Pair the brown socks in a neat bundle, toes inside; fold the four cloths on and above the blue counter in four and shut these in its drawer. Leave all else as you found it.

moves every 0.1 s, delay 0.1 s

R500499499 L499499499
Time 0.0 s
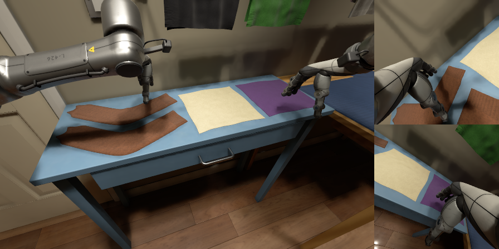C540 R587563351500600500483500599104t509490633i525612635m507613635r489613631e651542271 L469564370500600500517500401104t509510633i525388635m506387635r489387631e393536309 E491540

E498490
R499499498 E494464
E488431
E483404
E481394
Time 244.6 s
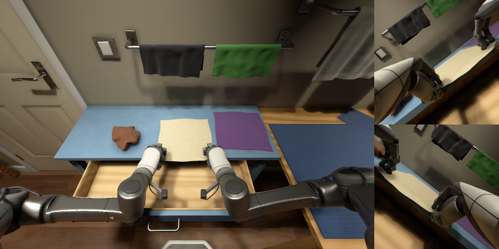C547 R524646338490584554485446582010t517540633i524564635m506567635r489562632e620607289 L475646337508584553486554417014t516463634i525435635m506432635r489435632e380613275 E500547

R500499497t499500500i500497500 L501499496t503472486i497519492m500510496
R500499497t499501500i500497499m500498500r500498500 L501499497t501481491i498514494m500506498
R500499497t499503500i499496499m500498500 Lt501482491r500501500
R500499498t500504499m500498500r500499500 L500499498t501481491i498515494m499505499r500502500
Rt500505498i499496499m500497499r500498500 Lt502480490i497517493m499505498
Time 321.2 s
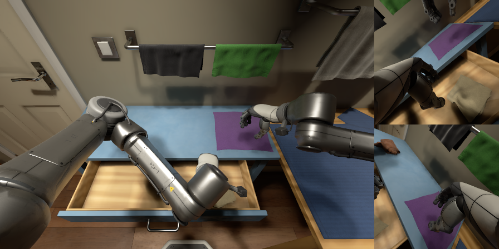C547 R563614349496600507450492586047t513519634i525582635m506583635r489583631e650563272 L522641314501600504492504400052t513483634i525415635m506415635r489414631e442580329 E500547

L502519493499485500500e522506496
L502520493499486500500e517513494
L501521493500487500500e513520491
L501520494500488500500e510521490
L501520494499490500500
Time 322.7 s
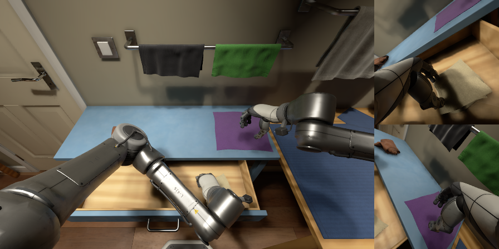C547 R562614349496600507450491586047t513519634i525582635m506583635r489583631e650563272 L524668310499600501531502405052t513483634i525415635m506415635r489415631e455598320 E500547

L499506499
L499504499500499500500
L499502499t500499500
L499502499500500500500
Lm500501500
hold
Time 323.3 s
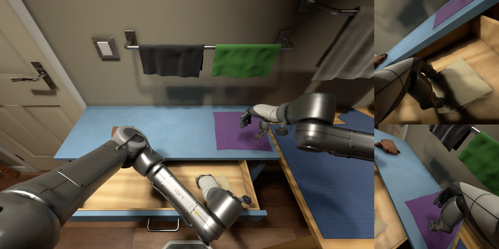C547 R563614349496600507450491586047t513519634i525582635m506583635r489583631e650563272 L524670310499600502532502405052t513483634i525415635m506415635r489415631e455600319 E500547

hold
L499501500t500501500i500498500m501498500r500498500
L498501501
L498501502t499503499i500495500m500496500r500497500
L498501502t500502500i500496501r500499500
L498501502t499505500i500493501m500494501r500497500
L498501502t500503500i500495500m500496500r500499500
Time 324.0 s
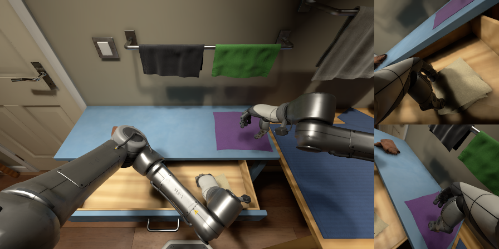C547 R563614349496600507450491586047t513519634i525582635m506583635r489583631e650563272 L524670311499600502532502405057t513486634i525413635m507413635r489412631e454600319 E500547

L498502502t499505500i500492500m500493500r500496500
L498501502t499503500i500495500m500496500r500498500
L497501502t499507500i500492500m500492501r500495500
Lt499505500i500494500m500495501r500498500
L498501502t499508499i500491499m500492500r500496500
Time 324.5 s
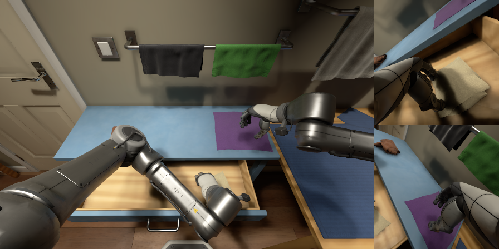C547 R563614349496600507450491586047t513519634i525582635m506583635r489583631e650563272 L524670312499600502532502405066t512490634i525408636m507407635r489408631e454599319 E500547

L498501502m500494500r500498500
L497501502t498510499i501492499m500491500r500496500
L498501502t499507500r500497500
L498501502t499508500i500495500m500491500r500496500
Lt499507500i500498500
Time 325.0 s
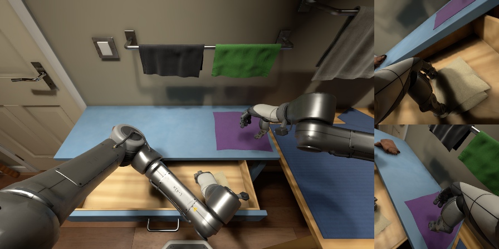C547 R563614349496600507450491586047t513519634i525582635m506583635r489583631e650563272 L523670313499600502532502405082t511497633i525397635m507402635r488403631e453599320 E500547

Li500502501m500493501
Lt499502500m500497501
L498501500t500494500i500505501m500501500r500504500
Lt500487500i499508501m500504500
Lt501480500i499511501m500506500
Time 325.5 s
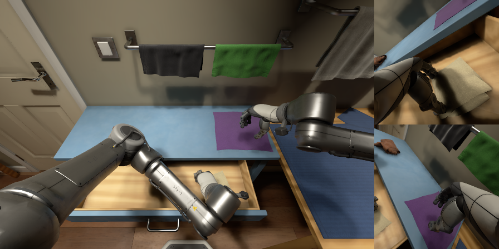C547 R563614349496600507450491586047t513519634i525582635m506583635r489583631e650563272 L523670313499600502532502405080t511496634i525399636m507401635r488402631e453599320 E500547

L499501499t500484499m500506500r500503500
Lt500492499i500506499m500505500r500505500
Lt499498499i500505499m500506500r500508500
Lt499500500i500505499m500505500r500508500
Lt499500500m500505500r500507500
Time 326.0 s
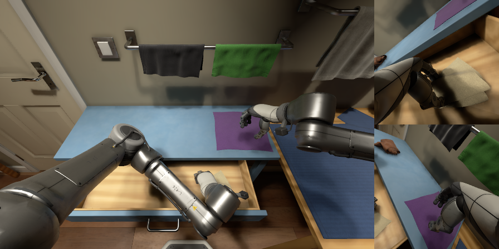C547 R563614349496600507450491586047t513519634i525582635m506583635r489583631e650563272 L523670314499600502532502405056t513482634i524409635m506410635r488411631e453599320 E500547

Lr500505500
Li500502500m500503501r500504500
Lt500501500r500503500
hold
Lm500502500r500502500
L499500498
L499497498e501496502
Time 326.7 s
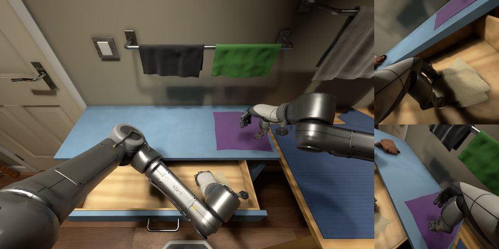C547 R563614349496600507450491586047t513519634i525582635m506583635r489583631e650563272 L523670314499600502532502405053t513482634i524412635m506415635r489419632e453599320 E500547

L499494499
L499490499
L499487499i500501500
L500486499
L500485499t499505500i500498500m500495500r500491500
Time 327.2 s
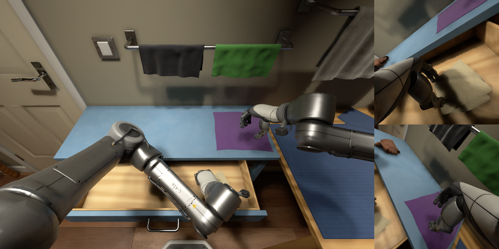C547 R563614349496600507450492586047t513519634i525582635m506583635r489583631e650563272 L523666313499600501532501405052t513482634i524413635m506416635r489420632e452597321 E500547

L499484500t500502500i501500500m500496500r500492500
L498482501501501500500t499504500i500498500m500496500r500493500e500489506
L498481501501502500500t500501500i500501500m500499500r500499500
L497478502501504500500t499504500i500497500m500497500r500497500
L495474503501507500500t500501500i500499500m500499500r500499500
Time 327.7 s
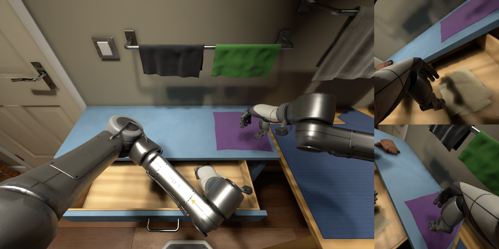C547 R563614349496600507450491586047t513519634i525582635m506583635r489583631e650563272 L522657314499600502530502405059t513486634i525412635m506411635r489411632e452593323 E500547

L493472504502509500500t499503500i500497500m500497500r500497500e491475512
L492471506502511501500t500501500i500500501m500499500r500500499e494459517
L491470506502512501500t499503500i500497500m500497500r500497500e494453517
L491469507503512501500t500501500i500500499m500499500r500499500e489458514
L491471507503512500500t499503500i500497499m500497500r500496500e485467509
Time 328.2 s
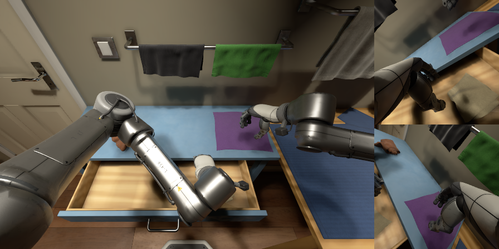C547 R563614349496600507450491586047t513519634i525582635m506583635r489583631e650563272 L519642317499600506511506401065t512490634i525409636m507408635r488408631e448576330 E500547

L492473506502511500500t500501500i500499500m500500501r501500500e483471507
L492477505502510500500t500503500i500496500m500498500r500497500e484474505
L494481504502508500500t499503500i500496500m500497500r500497500
L496488503501505500500
Lr500498500
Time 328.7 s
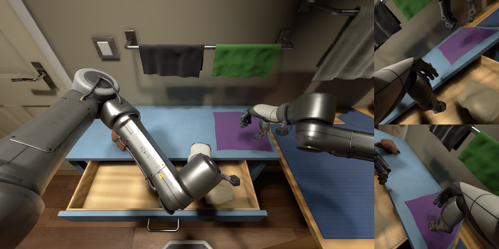C547 R563614349496600507450491586047t513519634i525582635m506583635r489583631e650563272 L516630320501599510493510401073t511493634i525404635m507405635r489404631e441562333 E500547

Lt500501500
L499500499500500500500
hold
R502500498t500498500i500502500m500502500r500502500 L501499501
R506502498501502501500t500499500i500500499m500499500r500501500 L504499504501501500500
R511504497501503501500t499497500i500503500m500503500r500503500 L508499507
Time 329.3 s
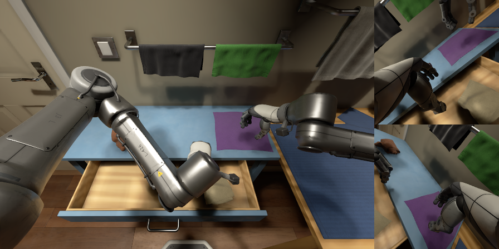C547 R564615349496600507450491586049t513518634i525583635m506584635r489584631e651563271 L516629321501599510492510401075t511494634i525403635m507404635r489403631e440560333 E500547

R514505496501504500500t500499500i500501500m501500500r500500501 L511499510501502500500
R517506496501506500500t500497500i500504501m500504500r500503500 L512499513
R518507496502506501500t500501500i500500501m500500499r500500499 L513499514501502499500
R518509496502506501500t500497500i500503500m500503500r500503500 L514499514501502499500e506493501
R518510496502506500500t500499500i500499499m500500501r500501500 L515499514502502499500
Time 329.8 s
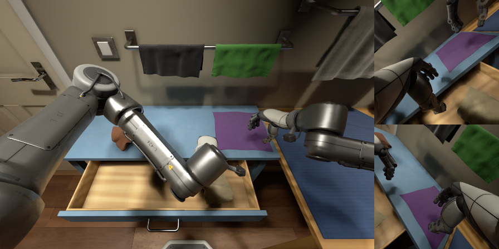C547 R572618347495599510458488590053t513517634i525586636m507585635r489586631e653562264 L523630328501599511489511401075t511494634i525403635m507404635r489403631e442559334 E500547

R517509496502506500500t499496500i500503500m500503501r500504500 L514499513502502500500
R516509497502506500500t499495500i500505500m500505500r500505500 L512499513501503500500
R514510497502505500500 L510500511501503499500
R512511497501505500500 L509501511502502499500
R510511497502505501500 L509502510502502499500
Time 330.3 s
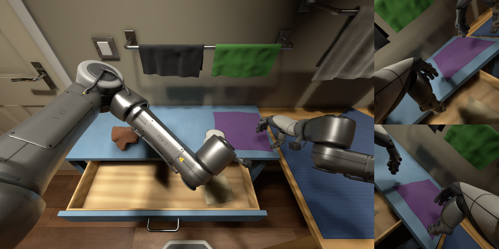C547 R581624346495599514468485594064t512511634i525591636m507591636r489592631e655563256 L530630335502599513485514402075t511494634i525403635m507404635r489403631e445557334 E500547

R510512497502504501500 L510504510502502499500
R511513497502504500500 L510506509502502499500
R510513497502504500500 L509507509502503499500
R509513497502504500500 L508508509e507503499
R508513498502504500500 L507509508501502500500e508503499
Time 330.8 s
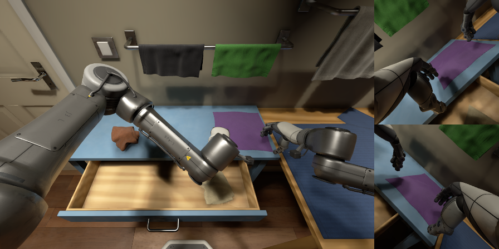C547 R587631346495598517475482595065t512510634i525591636m507592636r489592631e655568250 L535633341503599516481517403075t511494634i525403635m507404635r489403631e448559334 E500547

R507512498503504500500 L507508507502502500500e507504499
R506511498502504500500 L506508506502502499500
R505509498502503500500e499508495 L504506505501502499500
R503508498e499507496 L503505504
R501505499501501500500e499506498 L501503502501501499500
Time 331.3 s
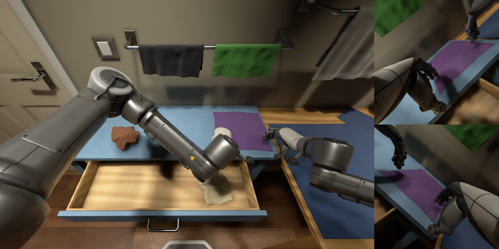C547 R591637345496598521481478596065t512510634i525591636m507592636r489592631e654575245 L539637345504598518477519404075t511494634i525403635m507404635r489403631e450560333 E500547

R500501499e499503500 L500501500
hold
hold
hold
R499502499 L500502499
R499505499 L500505499
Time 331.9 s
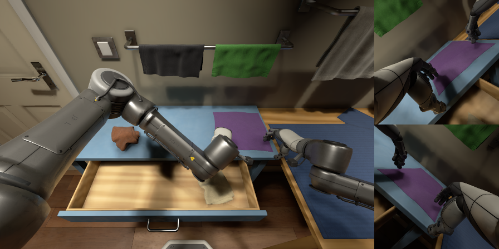C547 R591638345496597522482478596065t512510634i525591636m507592636r489592631e654576244 L539638346505598519477520405075t511494634i525403635m507404635r489403631e450561333 E500547

R499508499 L499508499
R499510499 L499510499
R499511499 L499511499
R499510499 L499511499
R499508499 L499509499e503504499
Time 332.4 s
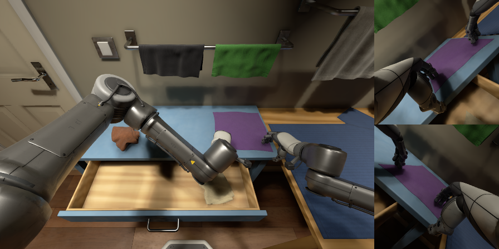C547 R591644345496598522482478596065t512510634i525591636m507592636r489592631e653580244 L539644346505598519477519405075t511494634i525403635m507404635r489403631e451565333 E500547

R499506499t500502500i500498500m500498500r500498500 L499506499t500498500i500502500m500502500r500502500
R499503498t500504500m500499500 L499503498t500495500i500504500m500501500
R499501497501500500500t501510500i500495500m500497500r500494500 L499501497501500500500t500498500i500503500m500501500r500501500
R499501496501500501500t500502500i500498500r500498500 L499501496501500500500t500499500i500502500m500501500r500503500
R499500496501500501500t500506500i500496500r500496500 L500500496501500500500t500491500i500506500m500504500r500507500
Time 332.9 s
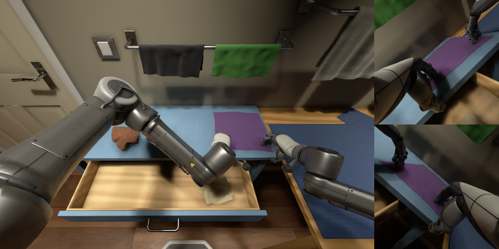C547 R591646345496597523482476596058t513515634i525588636m507592635r489588631e652583243 L539646346505598520477521405070t512491634i525407635m507403635r489405631e452567332 E500547

R499500496502500500500t501516498i499491499m500494499r500496500 L500500496501500500500t500499500i500502500m500502500r500501500
R499500496502500500500t501521496i499487499m500492499r500496500 L500500496501500499500t500497500i500504500m500504500r500502500
R499500496t502527493i499484497m500489498r500495500 L500500495501500499500t500501500m500505500r500503500
R499500498501500500500t501520495i499487498m500492499r500495500 L499500496502500500500i500505500r500505500
R499501498502500500500t499495501i501503501m500499501r500499500 L499500497502500500500m500505500r500504500
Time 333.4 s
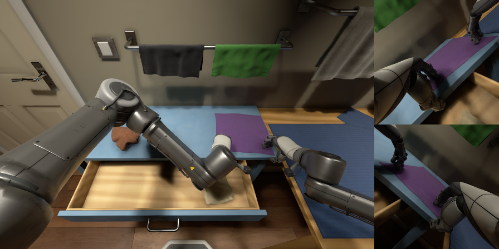C547 R591646343495596526482473595038t515525633i524578634m507581634r489582631e652585240 L540646344505597523477523405063t512488634i525411635m507407635r489411631e453568332 E500547

R499501499502500500500t499495502i501505502r500499500 L500500497502500499500i500504500m500505500r500504500
R499501498502500500500t499495501i501504501m500501501r500501500 L500500496502500499500i500504500m500505500
R498501497502500501500t500501500i500499500r500498500 L499500496502500499500i500504500m500505500r500504500
R498501495502500501500t500504500m500501501r500496500 L499500496502500500500i500504500m500505500r500503500
R499500495503500500500t501509498i499495499m500498500r500495500 L500500496502500500500i500504500m500505500r500504500
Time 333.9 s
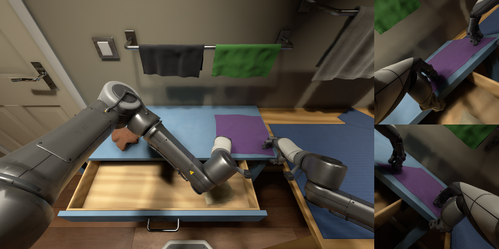C547 R591646342494595530483469593042t514522634i525580635m507581635r489580631e651588236 L540646343507596527477528407057t512489634i525417635m507413635r489417631e453570332 E500547

R499500496503500500500t500502500i500497500m500497500r500498500 L500500495503500499500i500504500m500505500r500503500
R499500497503500501500t500501500i500496500m500495500r500498500 L500500495503500499500i500504500m500505500r500504500
R499500496503500501500m500495500 L500500496503500499500i500504500m500505500r500503500
R499500496504500501500t500502500i500496500m500495500r500497500 L500500496503500499500i500504500m500505500r500504500
R498500496504500501500m500495500 L500501496504500499500i500504500m500505500
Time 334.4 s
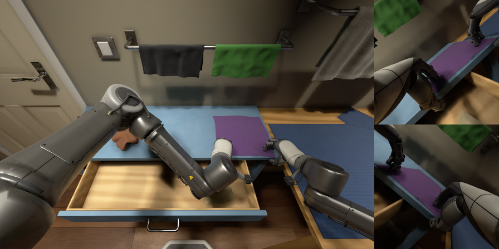C547 R590646341493593536483463592034t515526634i525575635m507578635r489575631e649592230 L540646341508594532478533408052t512489634i525422635m507419635r489422631e455571331 E500547

R499500496504500500500t500505499i500497499m500498499r500496500 L499501496504500499500m500505500e505501499
Rt501514497i499492498m500496499r500496500 L499500497t501492500m500502500r500503500e505500499
Rt500500501i500500501m500498500r500501500 Lt502479497i499508498m500505498r500503500
Rt500502500i500498500r500499500 Lt501496500i500500501m500503500r499500500
Rt500502500i500498500m500498500r500496500 Lt500500501i500499500r500498500
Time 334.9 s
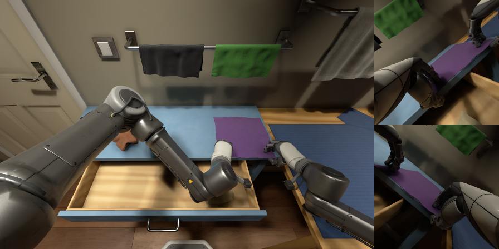C547 R590646340493591540483459590024t516532634i525571635m507574635r489572631e647596226 L541646340509593536478537410034t514475633i524427635m507424634r489426631e457573331 E500547

Rt500506499i500496499m500497500 Lt500501501i500498501
Rt500504499 Lt501495500
Rt500503499r500498500 Lt501492499i500504500m500502500r500502500
Rt500501500i500498500r500498500 Lt501481496i499511497m500506499r500506500
Rt499500500i500499500 Lt500499500i500499499m500501500r499500500
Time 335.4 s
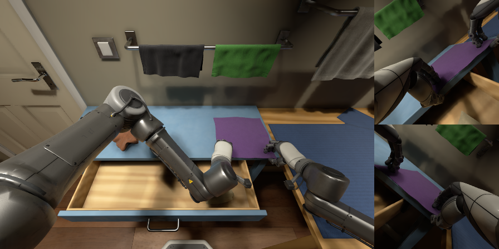C547 R590646340493591540483459590020t516534633i525569635m507573635r489567631e647596226 L541646340509593536478537410031t515473634i525427636m507425635r489426631e457572331 E500547

Rt500499500 Li500497500r500498500
Lt499508502i501494501m500498501
Lt499503501i500498501
Rt500499500i500500501m500499500 Lt500500501r500501500
R499501498501500501500r500501500 L499501499501500500500t500498500r500502500
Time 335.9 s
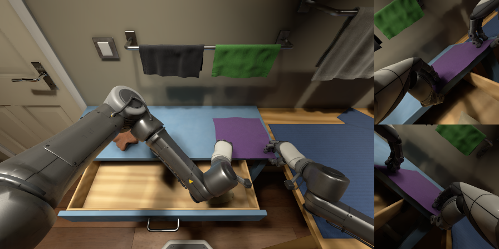C547 R590646341493591540483459590021t516533633i525568635m507572635r489565631e647596226 L541646340509593536478537410033t514474634i525424636m507426635r489425632e457572331 E500547

R499501497503500501500t500498501i500501500r500505500 L499501497503500499500t501492498i500504499m500502500r500505500
R499502496505500501500t500499501i500499500r500503500 L500501496505500499500t501496500i500503500r500502500
R499501496506500501500t500505499i500495499m500498499r500498500 L500501496506500499500t500498500i500501500m500501500r500502500
R499501495507500501500t501514496i499491498m500495499r500495500 L500501495506500498500t501488497i499507498m500504499r500502500
R499501495507500501500t502522493i498486496m500493498 L499501495507500498500t503473490i499515495m499509497r500503500
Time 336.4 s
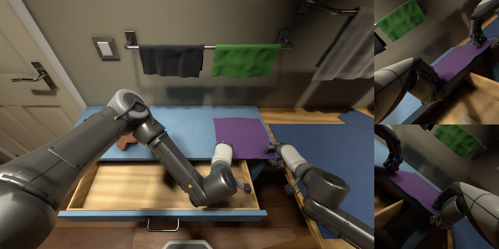C547 R590646339491588547484452586019t516534634i525567635m507571635r489567631e643602220 L541646339510590543479544413026t515469634i524427635m507426635r489429632e458575330 E500547

R499501496506500501500t503528488i498481493m499491497 L499500495508500498500t504466485i498520493m499512496r500503500
R499501497505500501500t501518493i498486495m500494498r500498500 L500501496509500498500t502477489i499515495
R500501498504500500500t500509497i499492497m500498500r500497500 L499501499507499498500t500488495i499508498m500503500r500503500e503511496
R500500499t499503500i499495499m500500501 L500500499t499493498i499506499m500500501r500503500
R499499498t498498501i500497499m500500501r500497500 L500499499t499498500i499504500m500499502r500503500
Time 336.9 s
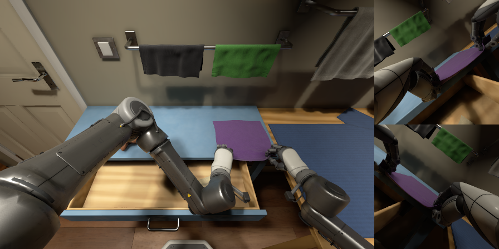C547 R590646338489583555484444581000t519548630i524561634m506564633r489562631e635610212 L541646338513583554481556419000t519451629i524437633m506437632r489433632e461580328 E500547

R499499497t498495502i500498500m500501501 L500498498t498501501i500503500r500503500
Rt499497502i499497500m500500501r500498500 Lt499499500i500504499m500500501r500503500
Rt499499501 Lt499496499i500505499m500502500
R499499499t499502500i499496499m500498500r500499500 Lt499495499i500506499r500502500
Rt500504498i500495498m500497499r500498500 L499499499t499495498
Rt500505498i500494498 Lt500494498i499506498m500502500
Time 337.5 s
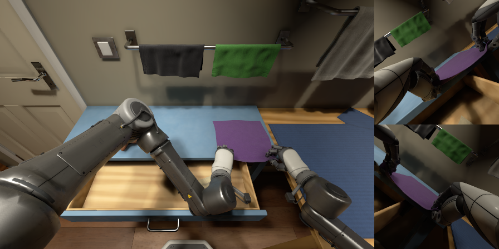C547 R590646337490583555484444581001t518544632i524560635m506564635r489559631e634610210 L541646337513583554481556419000t518452631i524438634m506437634r489438632e461580327 E500547

Rt500506498m500498499 Lt500493498i499507498r500501500
Rt500507498i499494498m500498499 Lt500493498
Rt500508498i499493498 Lt500493498m500503499r500502500
Rt500509497m500497499 Lt500493497i499508497
Rt500510496i498492497m500496499r500499500 Lt500492497r500502500
Rt500511496i498490497 Lt500488495i498511496m500504499
Rt501512495i498490496m500496499 Lt501485493i498513495m500506498
Rt501514495i498489496m500495499r500499500 Lt501482491i497515494
Rt501515494i498488495m500495498 Lt501481491m500507497
Rt501517493m499494498r500499500 Lt502480490i497516493
Rt501518492i498486494r500499500 Lt502479490i498517493m500507497
Rt502519491i497486494m499493497 Lt502478489i498518493r500501500
Rt502520491m500493497 Lt502477488m500508496
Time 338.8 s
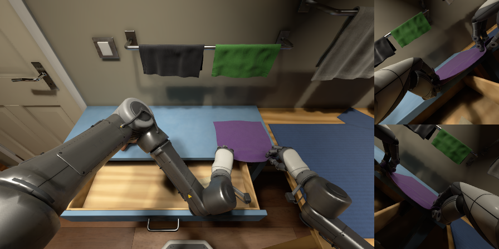C547 R590645337490583555484444581000t518547632i526558635m506561635r489555631e635610210 L541645337513583554481556419000t519450631i525438635m506439634r489442632e461580328 E500547

Rt502520491i496485494 Lt502478488i496519492
Rt502521490i497484493m500493497 Lt501483492i496516494m500507498
Rt502522490i497483493r500499500 Lt500488494i497513495m499505498
Rt502523489m500492497 Lt500492497i498511497m499504499r500501500
Rt502524488i496482492 Lt500490496i498512496m500505498
Rt503525487i496480491m500491496 Lt500489495
Rt503526486 Lt501487495i497513495
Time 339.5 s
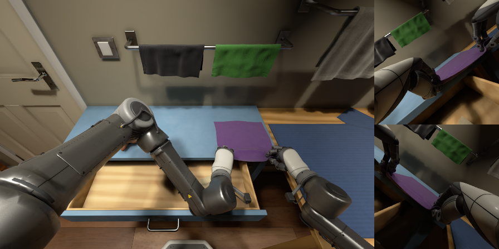C547 R590645337490583555484444581000t518548632i522559636m506560635r489554631e635610210 L541645337513583555481556419000t519450631i526438636m506439635r489443632e461580328 E500547

Rt503527486i497479491 Lt501486494i497514495m499506498
Rt503526486m499491496r500499500 Lt501485493i497514494
Rt503527485 Lt501484493i497516494
Rt503525487i493480491 Lt501483492m500507497r500501500
Rt503526486i494479490m500490496 Lt501482491i497517493
Rt503527485r500499500 Lt502481491i497518493m500508497
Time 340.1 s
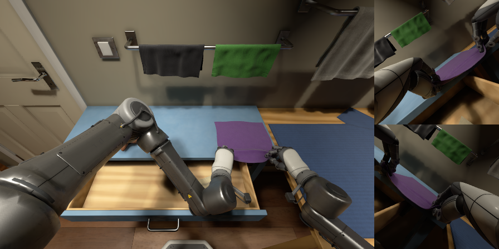C547 R590645337490583555484444581000t519551631i528557636m506559634r489553631e635610210 L542645337513583555481556419000t519449632i525438636m506439635r489444632e461580328 E500547

Rt503527484i493478489m499490495 Lt502480490
Rt503527485 Lt502479489i496519492m500508496
Rt503527485 Lt501482491i496517493
Rt503527485 Lt501487495i496513495m500506498
Rt503527484 Lt500493497i497510496m500504498
R500501499t503527484 L499501499t499498499i497507497m500503499
R500498499498501500500t503527485 L499498499499500501500t499501500i498506498m500502499r500501500
R499495498497501500500t503527485 L499494498497500501500t499500500i498507498m500503499
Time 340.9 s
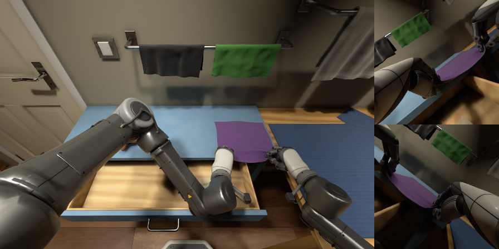C547 R590645337490583555484444581000t519551631i526558636m506558635r489553632e635610210 L541645337513583554481556419000t519450632i526438636m507439635r489444632e461580328 E500547

R499490497497500500500t503527485e517480510 L500490497496500501500t499497500
R499486496496500499500t502520490i495481492m500493497e521474512 L500487496496501501500t500495498i498508497
R499485496495500499500t501513494i496486494m500496498 L499485496495500501500t500494498i498508497m500502499
R498484497494500499500t500509497i496488496m501497499 L499485497495500501500t500493497i498509497m500503499
R498484498494500499500t500509496r500499500 L499485498495500501500t500491497
